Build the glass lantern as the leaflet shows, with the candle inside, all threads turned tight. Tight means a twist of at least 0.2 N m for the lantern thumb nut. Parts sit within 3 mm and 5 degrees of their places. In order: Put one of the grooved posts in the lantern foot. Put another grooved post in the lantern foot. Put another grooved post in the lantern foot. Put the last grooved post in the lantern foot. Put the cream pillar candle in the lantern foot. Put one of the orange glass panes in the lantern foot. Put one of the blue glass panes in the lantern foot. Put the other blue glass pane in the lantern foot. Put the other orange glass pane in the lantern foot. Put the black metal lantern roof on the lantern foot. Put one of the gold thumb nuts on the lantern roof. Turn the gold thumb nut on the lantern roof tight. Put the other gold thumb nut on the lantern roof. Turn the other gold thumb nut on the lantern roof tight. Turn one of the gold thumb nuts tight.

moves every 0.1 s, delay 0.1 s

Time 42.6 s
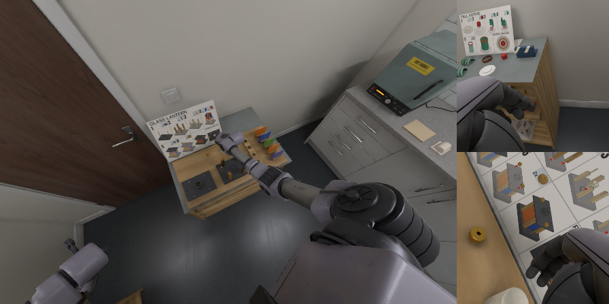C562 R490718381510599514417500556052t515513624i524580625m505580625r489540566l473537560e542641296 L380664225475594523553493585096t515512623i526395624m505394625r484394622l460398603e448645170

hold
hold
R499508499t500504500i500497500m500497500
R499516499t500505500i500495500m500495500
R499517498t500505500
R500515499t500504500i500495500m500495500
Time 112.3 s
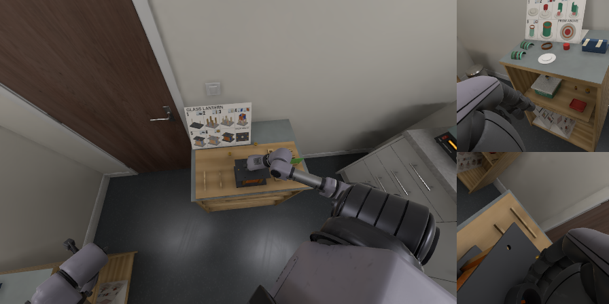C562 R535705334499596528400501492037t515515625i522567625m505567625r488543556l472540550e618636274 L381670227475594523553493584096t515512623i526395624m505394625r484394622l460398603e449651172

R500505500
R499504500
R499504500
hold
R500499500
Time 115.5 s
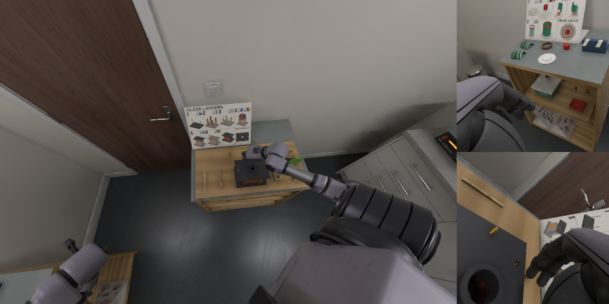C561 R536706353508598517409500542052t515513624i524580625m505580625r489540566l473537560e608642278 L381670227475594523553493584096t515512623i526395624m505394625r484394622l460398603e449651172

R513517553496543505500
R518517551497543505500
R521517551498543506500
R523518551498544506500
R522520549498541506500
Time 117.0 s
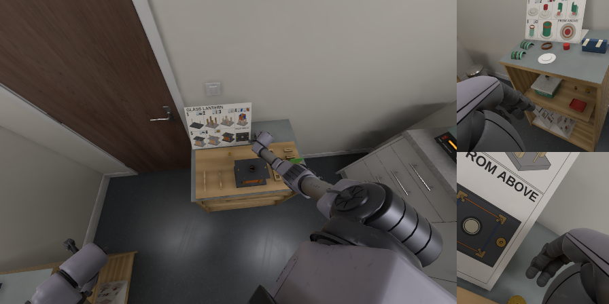C561 R552732394500600500507500600052t515513624i523580625m505580626r489540566l473537560e569647299 L382670227475594523553493584096t515512623i526395624m505394625r484394622l460398603e449651172

R499512500m500495500
R500514500t500504500i500495500m500495500
R500512500t500504500i500495500m500495500
R500507499m500495500
R499502499t500504500i500496500m500495500
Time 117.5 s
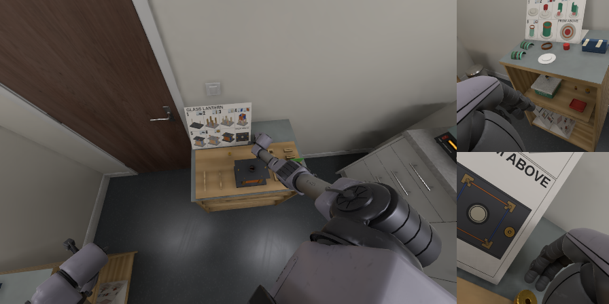C561 R551738394500600500507500600037t515520624i523572625m505572625r489540566l473537560e562646303 L381670227475594523553493584096t515512623i526395624m505394625r484394622l460398603e449651172

Rt500504500i500496500m500495500
Rt500504500i500496500m500495500
Rt500504500i500496500m500495500
Rt500504500i500496500m500495500
Rt500504500i500496500m500494500
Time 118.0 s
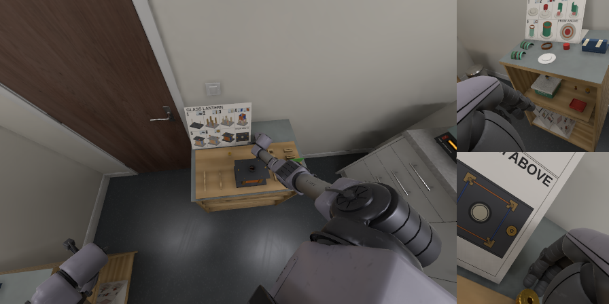C561 R551738394500600500507500600025t515525624i522567625m505565626r489540566l473537560e562646302 L382670227475594523553493584096t515512623i526395624m505394625r484394622l460398603e449651172

Rt500504500i500495500m500494500
Rt500499500i500495500m500499499
Ri500495500m500500499
Rt501505499i500499499m500497498
Rt501511498i500499499m500494499r500500498l500501498
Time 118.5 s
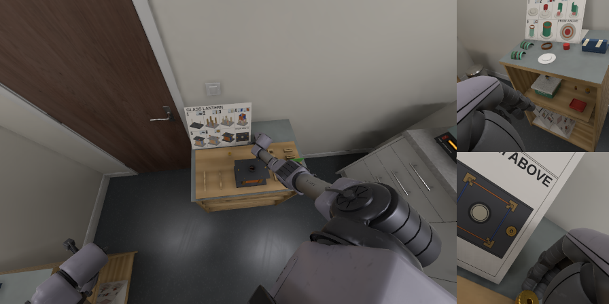C561 R551738394500600500507500600022t515525624i522562626m505562625r489540566l473537560e562646302 L381670227475594523553493584096t515512623i526395624m505394625r484394622l460398603e449651172

R500499500r500500497l500500497
R500495500t501508499m500496499
R501488501t501508498i500497499m500495498r500500497l500500498
R501480500t501509498i500496499m500494497r500500497l500500498
R501469496l500500498
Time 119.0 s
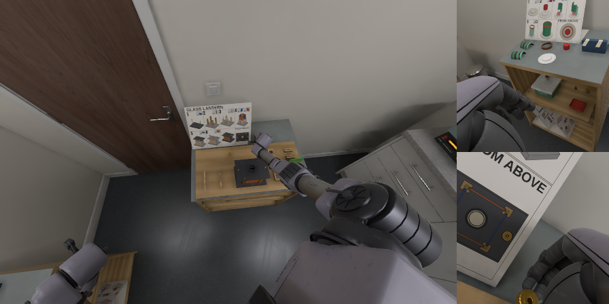C562 R551733394500600500507500600020t515527624i522563625m505561626r489540562l473538556e568647300 L382670227475594523553493584096t515512623i526395624m505394625r484394622l460398603e449651172

R501459490t500509498r500500497l500500498
R503456478500500500500t500511498i500496499m500494498l500500498
R504461466t500512497i500495499m500493497r500501497l500501498
R505469454t501513497m500492497l500501498
R506476448r500501498l500501498
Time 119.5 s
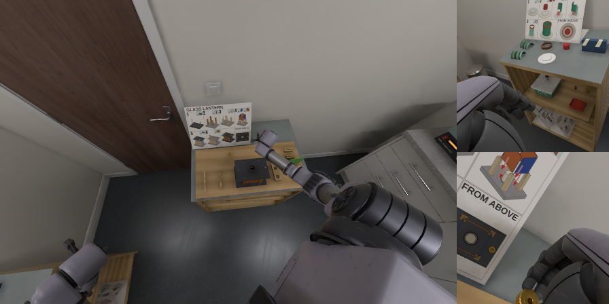C561 R553713380500600501507499600019t514527624i522562625m505561626r488541558l473538553e593648286 L381670227475594523553493584096t515512623i526395624m505394625r484394622l460398603e449651172

R506480447r500501498
R506480447l500501499
R506480447
R506482448
R505485452
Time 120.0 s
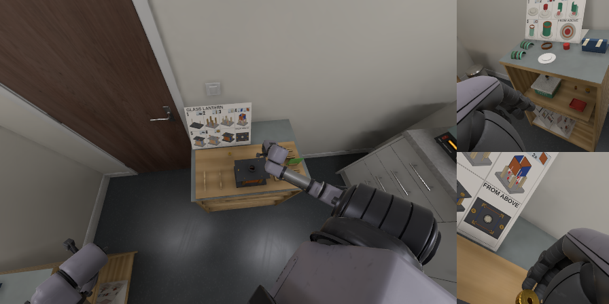C561 R556702352500600501507499600019t515527624i522562625m505561626r488542556l472539551e612641269 L382670227475594523553493584096t515512623i526395624m505394625r484394622l460398603e449651172

R504489459
R503501474
R502511486
R501510494t501511497i500496499m500493497r500501500l500501499
R500504498t501509498i500497499
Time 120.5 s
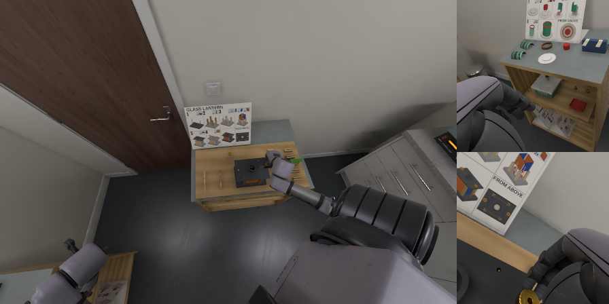C562 R557702339500600500507500600019t515527624i522562625m505561626r488542556l472540551e615641258 L381670227475594523553493584096t515512623i526395624m505394625r484394622l460398603e449651172

Rm500494497
hold
hold
R498500499499500500500
R497500497498499499500
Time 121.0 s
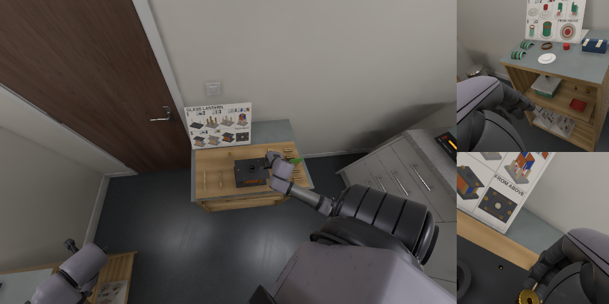C561 R557702339500600499507501600020t515527625i522562625m505561625r488543556l472540550e614641258 L382670227475594523553493584096t515512623i526395624m505394625r484394622l460398603e449651172

R496499496497499499500
R497499497
hold
R500502499
R500503500
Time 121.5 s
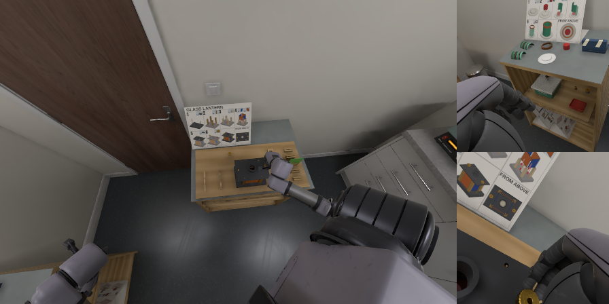C561 R556702337501600497506503600020t515527625i522562625m505561625r488543556l472540550e613642258 L382670227475594523553493584096t515512623i526395624m505394625r484394622l460398603e449651172

R500504500
R500504500
R500504500
R500505500
R500505501
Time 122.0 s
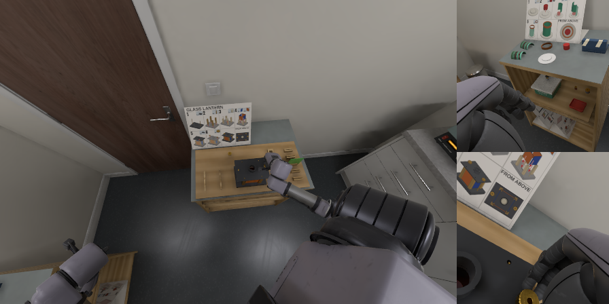C562 R556705337501600497506503600020t515527625i522562625m505561625r488543556l472540550e612643257 L381670227475594523553493584096t515512623i526395624m505394625r484394622l460398603e449651172

R500505500
R500505500
R500505500
R500503500
R500499500t501512497m500494498
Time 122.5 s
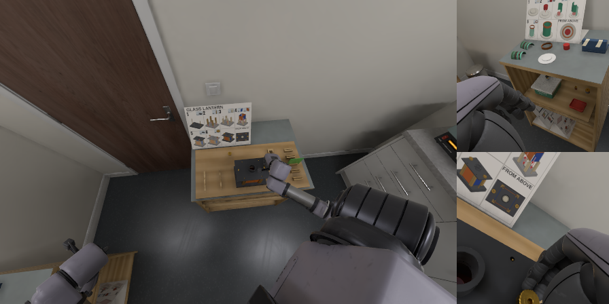C562 R556707337501600497506503600020t515526625i522562625m505560625r488543556l472540550e610644256 L382670227475594523553493584096t515512623i526395624m505394625r484394622l460398603e449651172

R500499500
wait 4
Rt501508498m500495498
Rt500502500i500499500m500499500
Rt500499500i500501500m500501500
hold
Ri500501500m500501500
Rt500499500i500502500m500501500
Rt500497500i500504500m500504500
Rt500493499i501508500m500511499r500499503l500499503
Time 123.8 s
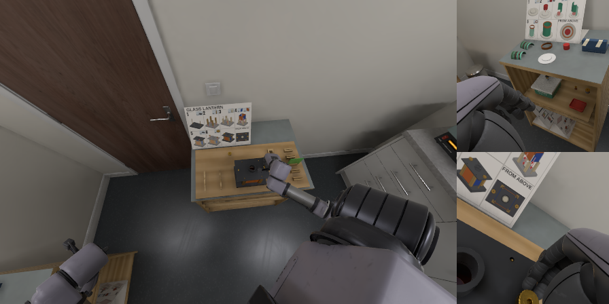C561 R556707337501600497506503600024t514524625i522564625m505562625r488543556l472540550e611644256 L381670227475594523553493584096t515512623i526395624m505394625r484394622l460398603e449651172

Rt500492499i501510500m500513500r500498506l500499504
Rt501495500i501508500m500509500r500497507l500499504
Rt501499500r500498506l500499505
Rr500499504l500499504
R500501501t500501500r500500503l500499504
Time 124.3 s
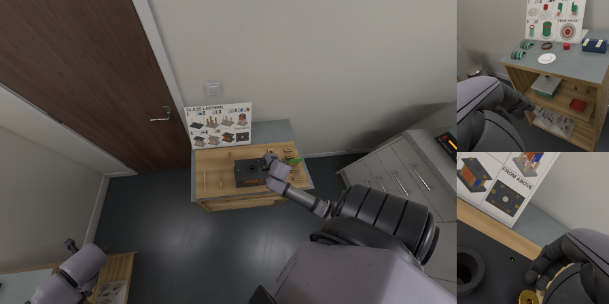C561 R556707337501600497506503600042t515517624i523575625m505575625r489540564l473539556e611644256 L381670227475594523553493584096t515512623i526395624m505394625r484394622l460398603e449651172

R501502502502501500500
R501503504503500501500
R501503505502500501500
R500501507
R492500510
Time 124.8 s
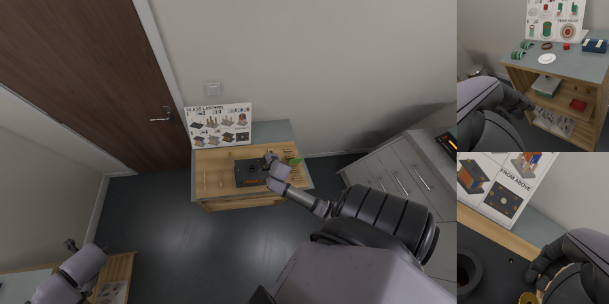C562 R556708339500600500507500600043t515517624i523575625m505575625r489540566l473538559e610644257 L382670227475594523553493584096t515512623i526395624m505394625r484394622l460398603e449651172

R487499514
R490499518t501505500
R499499520t501509499
R510499517t500510499
R517500511t498510499
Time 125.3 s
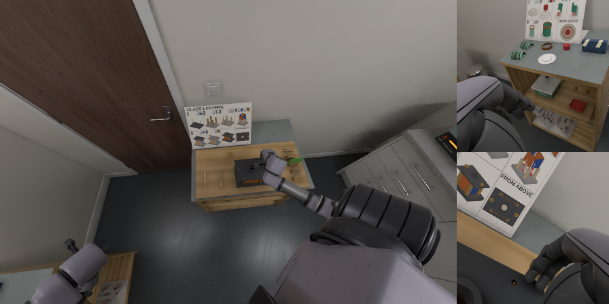C562 R553708347500600500507500600044t518515624i523575625m505575625r489540566l473538559e607645263 L381670227475594523553493584096t515512623i526395624m505394625r484394622l460398603e449651172

R521501500t496506499
R519501491t496501500
R510501483t497498500
R501500481t498495501
R490500485t500494501
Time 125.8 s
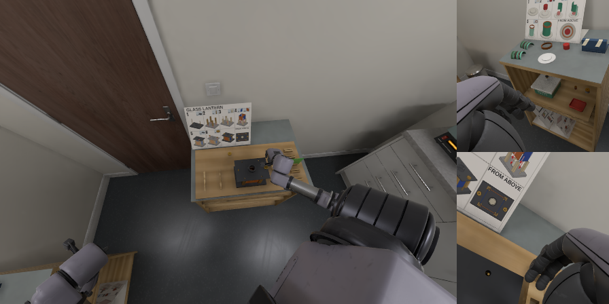C561 R560708344500600500507500600034t513526623i523575625m505575625r489540566l473538559e615640262 L382670227475594523553493584096t515512623i526395624m505394625r484394622l460398603e449651172

R483501490t501492501
R478500499t504492501
R479499509t507496501
R487499518t508502501
R498499520t506507500
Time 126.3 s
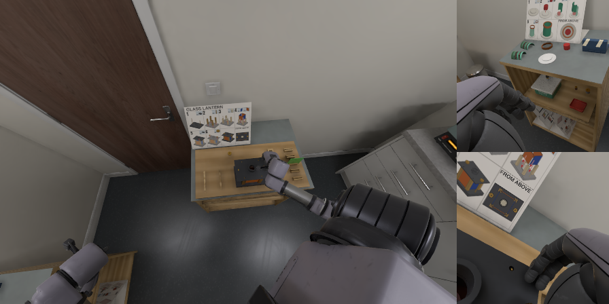C562 R553708343500600499507501600050t513509625i523575625m505575625r489540566l473538559e606646260 L381670227475594523553494584096t515512623i526395624m505394625r484394622l460398603e449651172

R509499517t503510500
R517499511t500511499
R521500501t497509499
R520501492t496504500
R511502484t494499500
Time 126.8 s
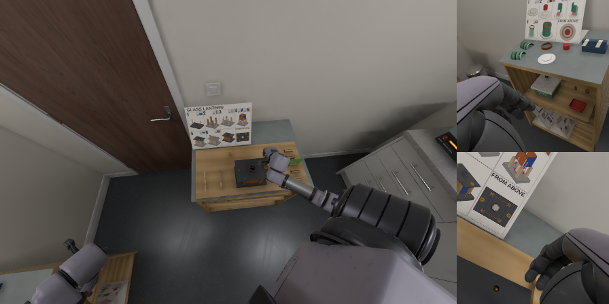C561 R559707348500600500507500600035t520525623i523575625m505575625r489540566l473538559e614641265 L382670227475594523554493584096t515512623i526395624m505394625r484394622l460398603e449651172

R501501481t495495501
R491501482t495491501
R483502488t498487502
R477501498t502487502
R478499509t506493501
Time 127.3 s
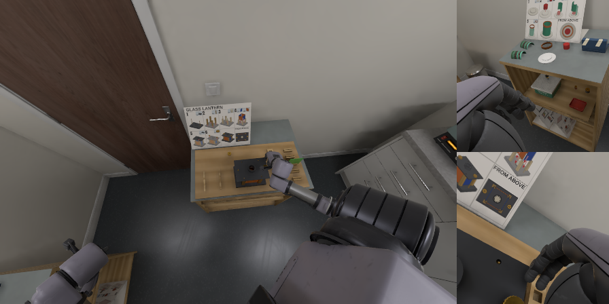C561 R557708340501600499507501600043t508517624i523575625m505575625r489540566l473538559e610644258 L382670227475594523553493584096t515512623i526395624m505394625r484394622l460398603e449651172

R487499517t508500500
R498499520t506506500
R509499518t504509500
R517499512t500512500
R521500501t497511499
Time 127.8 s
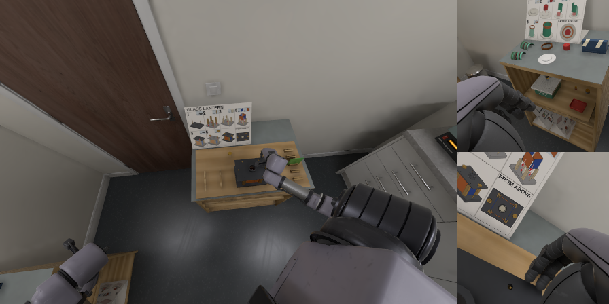C562 R554708348499600500507500600048t522512625i523575625m505575625r489540566l473538559e609644265 L381670227475594523553493584096t515512623i526395624m505394625r484394622l460398603e449651172

R521501492t495507499
R512501484t494500499
R502502480t494496500
R490502482t494492501
R482501488t497488502
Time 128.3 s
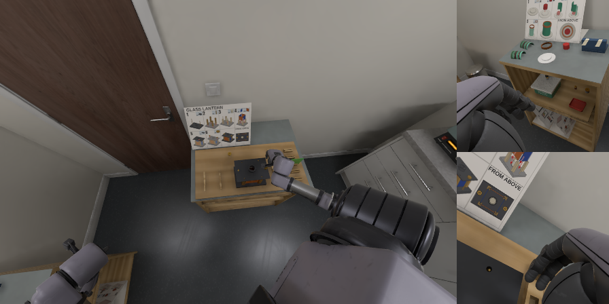C561 R560708343500600500507500600031t514529622i523575625m505575625r489540566l473538559e614641260 L382670227475594523553493584096t515512623i526395624m505394625r484394622l460398603e449651172

R478500499t501488502
R479500509t505493501
R487499517t507500501
R497499520t508506501
R508499519501500500500t506511501
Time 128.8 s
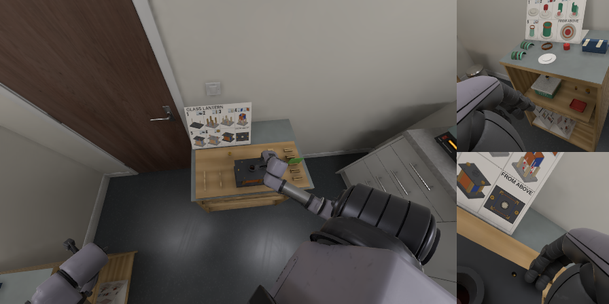C562 R552708344500600499507501600054t513506624i523575625m505575625r489540566l473538559e607646262 L381670227475594523553494584096t515512623i526395624m505394625r484394622l460398603e449651172

R517499513t502515500
R522500502t498514499
R521501492t496510499
R512501483t494502499
R501501481t494497500
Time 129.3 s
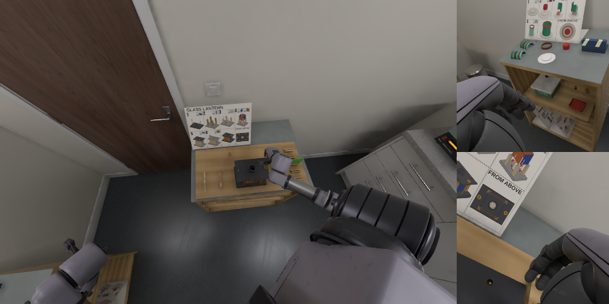C561 R560708346500600500507500600033t520527624i523575625m505575625r489540566l473538559e615640263 L382670227475594523553493584096t515512623i526395624m505394625r484394622l460398603e449651172

R490501483t494492501
R483501489t497487502
R478501498t501486502
R477500508t504489501
R485499517t507498501
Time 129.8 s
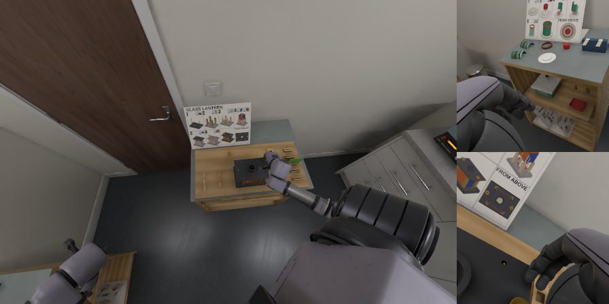C562 R555708341500600500506500600047t507513624i523575625m505575625r489540566l473538559e608645258 L382670227475594523553494584096t515512623i526395624m505394625r484394622l460398603e449651172

R497499521t509505501
R509499518t507510500i500501500
R517499512t503515500
R521500502t499515499
R521500493t492512499
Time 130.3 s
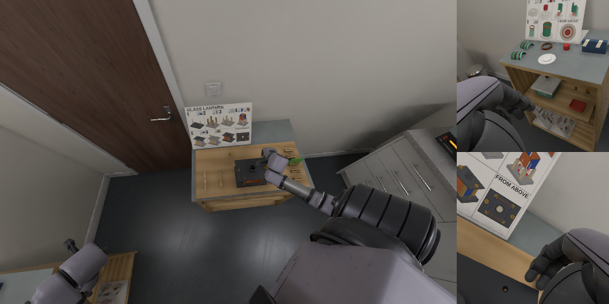C562 R556708348499600500507500600044t525516624i523575625m505575625r489540566l473538559e612643265 L381670227475594523553493584096t515512623i526395624m505394625r484394622l460398603e449651172

R514501484t491503499
R503502480t493497500
R490501483t496494501
R483501488t498490502
R482501491t502488502
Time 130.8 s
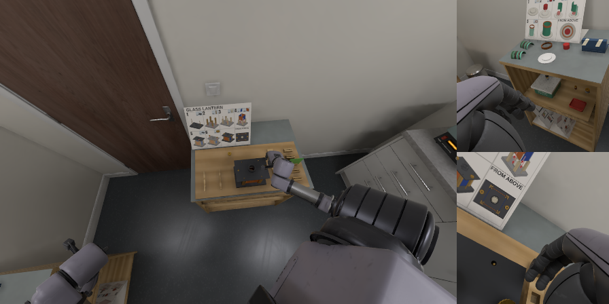C561 R559708341500600500507500600033t510527622i523576625m505575625r489540566l473538559e612642258 L382670227475594523553493584096t515512623i526395624m505394625r484394622l460398603e449651172

R486500493t504490502
R492499497t506496501
Rt503500500
Rt502502500
hold
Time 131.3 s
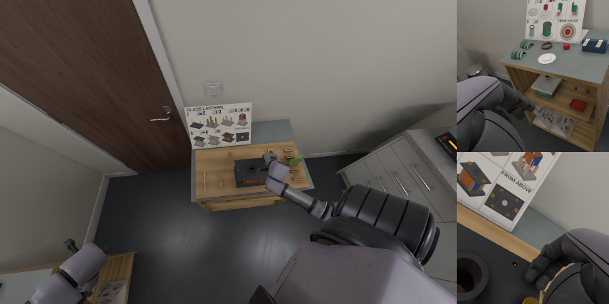C561 R554708339500600500507500600044t515516625i523576625m505575625r489540566l473538559e609645255 L382670227475594523553493584096t515512623i526395624m505394625r484394622l460398603e449651172

R500498500t500502500
R499489501
R496482503500498500500
R484485512500493500500
R471493521500488500500
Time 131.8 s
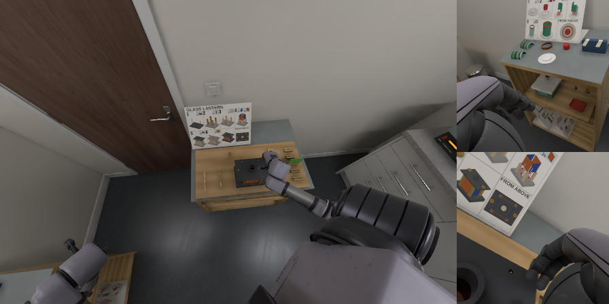C561 R551702341500600500502500600042t515518625i523576625m505575625r489540566l473538559e609645258 L382670227475594523553493584096t515512623i526395624m505394625r484394622l460398603e449651172

R460503528500485500500
R456511531500483500500
R454513533500482500500
R454513533500482500500
R454514533500482500500
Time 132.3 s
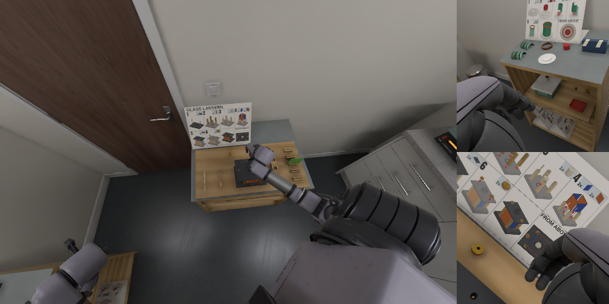C562 R529707357500600500472501596042t515518625i523576625m505575625r489540566l473538559e587654271 L381670227475594523553494584096t515512623i526395624m505394625r484394622l460398603e449651172

R456515532500482501500
R455519532501482501500
R460525529501484500500
R469535521501488500500
R479541515500492501500
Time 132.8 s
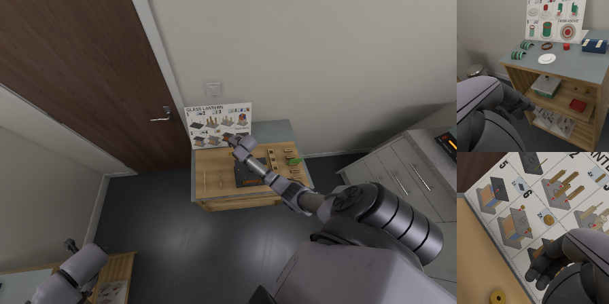C561 R507719373500600500445500583042t515518625i523576625m505575625r489540566l473538559e562654285 L381670227475594523553494584096t515512623i526395624m505394625r484394622l460398603e449651172

R490539507500496500500
R497529502501499500500
R501518499
hold
hold
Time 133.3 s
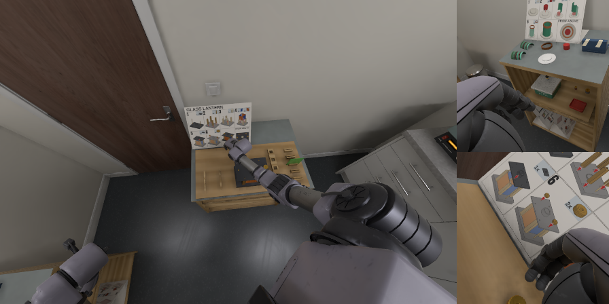C562 R505732375500600500442500581042t515518625i523576625m505575625r489540566l473538559e554652290 L382670227475594523553493584096t515512623i526395624m505394625r484394622l460398603e449651172

hold
hold
R500501500
R500506500t500504500i500497500m500497500
R499512499t500505500i500496500m500496500
R499514499t500505500m500496500
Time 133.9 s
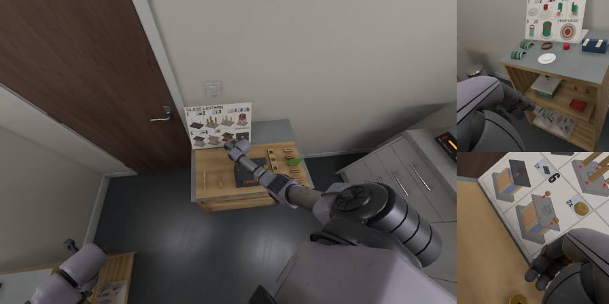C561 R505735375500600500442500581037t515521625i523573625m505573625r489540566l473538559e552652290 L381670227475594523553493584096t515512623i526395624m505394625r484394622l460398603e449651172

R499512499t500505500i500496500m500496500
R500507500t500505500i500496500m500496500
Rt500505500i500496500m500496500
Rt500505500i500496500m500496500
Rt500505499i500496500m500496500
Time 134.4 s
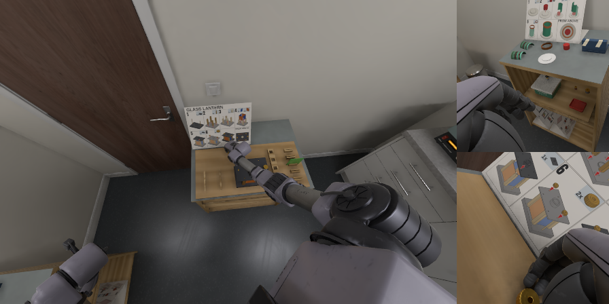C562 R504738374500600500442500581025t515527625i522568625m505567625r489540566l473538559e550651291 L382670227475594523553493584096t515512623i526395624m505394625r484394622l460398603e449651172

Rt500505499i500496500m500496500
Rt500500499i500496500m500495500
Rt500502500i500499500m500499500
Rt501507498i500498499m500498498r500500498l500500499
R500499500t501514497i500497499m500497498r500500497l500500497
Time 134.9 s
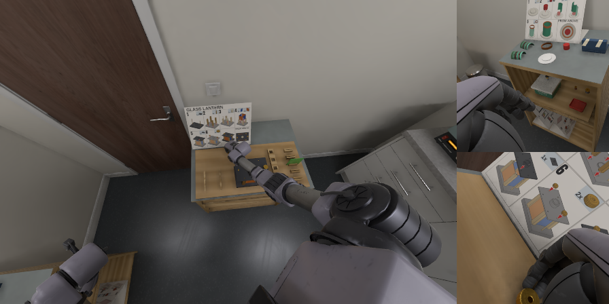C561 R504738374500600500442500581021t515529624i522565625m505564625r489540566l473538559e550651291 L382670227475594523553493584096t515512623i526395624m505394625r484394622l460398603e449651172

R500496500t501514496i500496499m500495498
R500488500t501512497i500494499r500500497
R500480500m500493498r500500497l500500498
R500466500l500500498
R501456499r500500497l500500498
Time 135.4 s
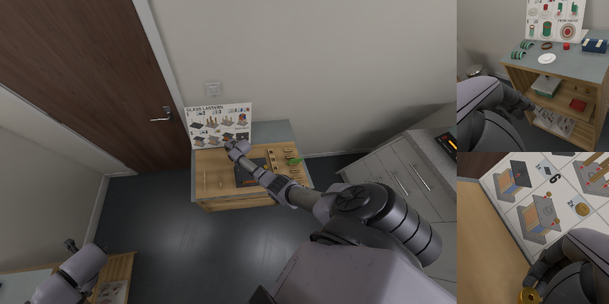C562 R504729374500600500442500581019t515531624i522565625m505564625r489540561l473538555e555653288 L381670227475594523553493584096t515512623i526395624m505394625r484394622l460398603e449651172

R503450491l500501498
R506450480
R511461465r500501498l500501498
R514472453499499500500
R516479446
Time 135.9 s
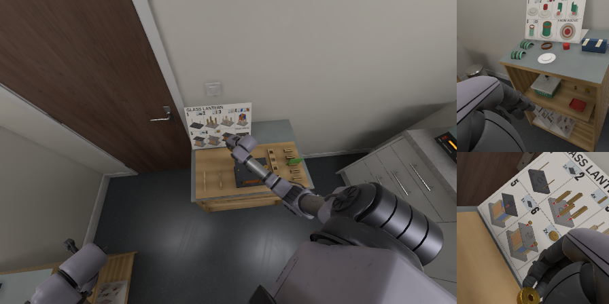C561 R508706361500600501442499581019t515531624i522565625m505564625r488541558l472539552e571656276 L381670227475594523553493584096t515512623i526395624m505394625r484394622l460398603e449651172

R516481445r500501499l500501499
R515483449
R513488457
R509500470r500501499
R504511483
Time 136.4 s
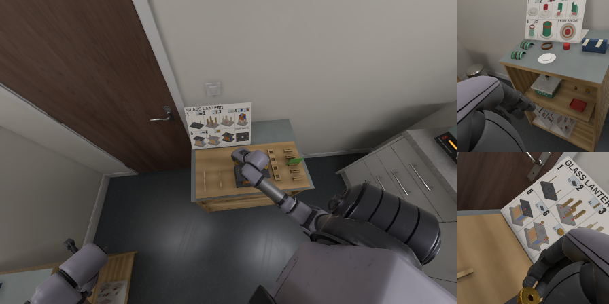C561 R516700337500600500441500581019t515531624i522565625m505564625r488542556l472540551e582656255 L382670227475594523553493584096t515512623i526395624m505394625r484394622l460398603e449651172

R501510494
hold
hold
R500500500
hold
R501500498
